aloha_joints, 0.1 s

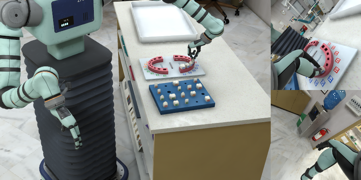R joints 20 23 1 116 57 -115 52, 476 -277 206, -1 0 -100, 100 0 -1, 81, tips 13 -10 103, 18 89 104, 3 90 105. L joints 13 77 -45 51 149 -111 -132, 194 618 61, 0 0 -100, 66 75 0, 0, tips 13 -31 104, 14 -44 105, 5 -36 59. Torso joints 319. Base. Camera 1292 -669 999, -64 52 -57, 63 77 0
[0.227, 1.350, -0.790, 0.888, 2.593, -1.929, -2.308, 0.00, 0.013, -0.031, 0.104, 0.014, -0.044, 0.105, 0.005, -0.036, 0.059, 0.349, 0.400, 0.018, 2.020, 0.998, -2.014, 0.910, 1.00, 0.013, -0.010, 0.103, 0.018, 0.089, 0.104, 0.003, 0.090, 0.105, 0.319, 0.000, 0.000, 0.000]

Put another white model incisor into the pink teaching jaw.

[0.239, 1.325, -0.793, 0.852, 2.580, -1.934, -2.320, 0.00, 0.013, -0.036, 0.103, 0.015, -0.040, 0.103, 0.005, -0.036, 0.057, 0.351, 0.399, 0.016, 2.020, 0.997, -2.016, 0.912, 1.00, 0.013, -0.010, 0.103, 0.018, 0.089, 0.104, 0.003, 0.090, 0.105, 0.319, 0.000, 0.000, 0.000]
